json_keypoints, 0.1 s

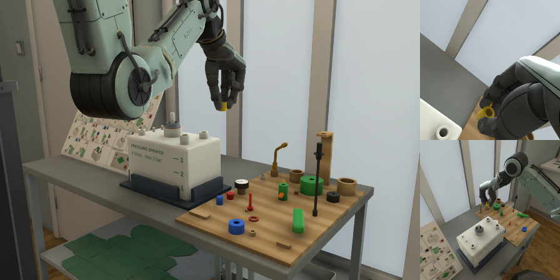R 261 498 247, 0 1 -100, 52 86 1, 12, tips 20 40 148, 31 72 150, 8 71 150, -13 51 68. Base. Camera 301 -458 385, -7 97 -24, 100 7 -1
{"arm": {"points": [260.8, 497.4, 366.5, 252.8, 484.4, 246.4, 269.5, 512.2, 246.7], "thumb": [19.6, 39.6, 148.4], "index": [30.7, 71.6, 149.9], "middle": [8.1, 70.5, 149.6], "ring": [-13.3, 50.6, 68.0]}, "base": [0.0, 0.0, 0.000]}

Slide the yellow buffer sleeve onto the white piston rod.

{"arm": {"points": [213.0, 505.9, 371.4, 206.7, 498.3, 251.4, 220.2, 513.1, 251.4], "thumb": [20.6, 49.7, 145.5], "index": [29.7, 66.3, 148.2], "middle": [8.0, 66.3, 147.8], "ring": [-13.3, 50.7, 67.8]}}
